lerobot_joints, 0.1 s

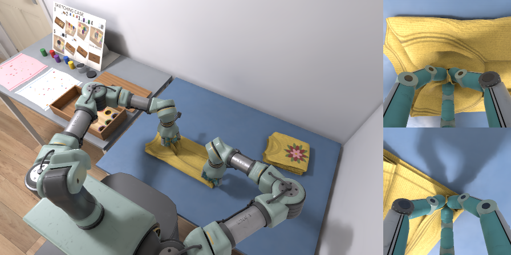R joints 92 37 -105 114 -122 92 50, 443 -155 21, 0 0 -100, -100 0 0, 3, tips 0 -11 144, 7 4 142, -7 4 142. L joints 89 27 -99 97 -121 96 -21, 505 111 27, 0 0 -100, 47 -88 0, 3, tips 0 10 144, 8 -4 143, -8 -3 143. Torso joints 301. Base. Camera -24 -304 1016, 53 30 -79, 50 -86 1
{"right_j1.pos": 91.5, "right_j2.pos": 36.7, "right_j3.pos": -105.0, "right_j4.pos": 114.0, "right_j5.pos": -122.4, "right_j6.pos": 91.8, "right_j7.pos": 50.3, "right_grip.pos": 2, "right_thumb_x.pos": 0.0, "right_thumb_y.pos": -11.4, "right_thumb_z.pos": 143.6, "right_index_x.pos": 7.5, "right_index_y.pos": 4.1, "right_index_z.pos": 142.5, "right_middle_x.pos": -7.2, "right_middle_y.pos": 4.0, "right_middle_z.pos": 142.3, "left_j1.pos": 89.0, "left_j2.pos": 27.3, "left_j3.pos": -99.5, "left_j4.pos": 96.9, "left_j5.pos": -121.2, "left_j6.pos": 96.1, "left_j7.pos": -21.1, "left_grip.pos": 2, "left_thumb_x.pos": 0.0, "left_thumb_y.pos": 10.2, "left_thumb_z.pos": 144.0, "left_index_x.pos": 8.1, "left_index_y.pos": -3.8, "left_index_z.pos": 143.2, "left_middle_x.pos": -8.2, "left_middle_y.pos": -3.0, "left_middle_z.pos": 143.4, "t1.pos": 300.8, "forward.pos": 0.0, "left.pos": 0.0, "turn_left.pos": 0.0}

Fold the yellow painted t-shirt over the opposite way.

{"right_j1.pos": 91.5, "right_j2.pos": 36.4, "right_j3.pos": -104.9, "right_j4.pos": 113.2, "right_j5.pos": -122.1, "right_j6.pos": 91.7, "right_j7.pos": 49.7, "right_grip.pos": 0, "right_thumb_x.pos": 0.0, "right_thumb_y.pos": -13.4, "right_thumb_z.pos": 144.6, "right_index_x.pos": 9.5, "right_index_y.pos": 5.1, "right_index_z.pos": 143.5, "right_middle_x.pos": -9.2, "right_middle_y.pos": 5.0, "right_middle_z.pos": 143.3, "left_j1.pos": 89.1, "left_j2.pos": 27.0, "left_j3.pos": -99.5, "left_j4.pos": 95.8, "left_j5.pos": -121.0, "left_j6.pos": 96.1, "left_j7.pos": -22.0, "left_grip.pos": 0, "left_thumb_x.pos": 0.0, "left_thumb_y.pos": 13.2, "left_thumb_z.pos": 144.0, "left_index_x.pos": 9.1, "left_index_y.pos": -5.8, "left_index_z.pos": 143.2, "left_middle_x.pos": -9.2, "left_middle_y.pos": -5.0, "left_middle_z.pos": 143.4, "t1.pos": 300.8, "forward.pos": 0.2, "left.pos": 0.0, "turn_left.pos": 0.0}
